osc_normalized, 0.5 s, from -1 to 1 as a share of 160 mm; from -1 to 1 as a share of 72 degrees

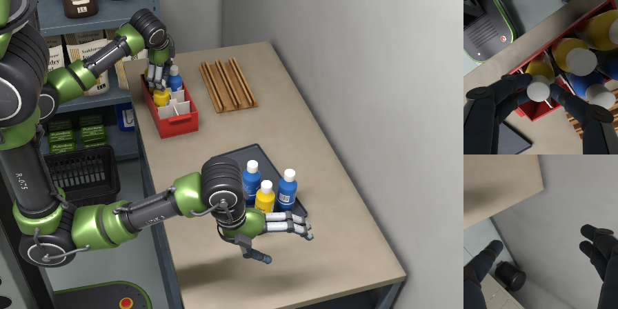R 524 -288 238, 78 -11 -62, 61 -9 78, 100, tips 0 -59 146, 12 58 147, -12 58 147. L 357 408 142, -4 -2 -100, 55 84 -4, 18, tips 0 17 145, 12 -19 146, -12 -17 146. Base. Camera 249 -890 1153, 17 68 -71, 98 -22 3

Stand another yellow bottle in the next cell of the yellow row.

[0.000, 0.000, 0.000, 0.000, 0.000, 0.000, -0.59, 0.000, 0.000, 0.000, 0.000, 0.000, 0.000, 0.000, 0.000, 0.000, 0.001, -0.001, -0.011, 0.000, 0.000, -0.016, 0.60, 0.000, 0.119, 0.039, 0.000, -0.104, 0.031, 0.000, -0.104, 0.027, 0.000, 0.000, 0.000]
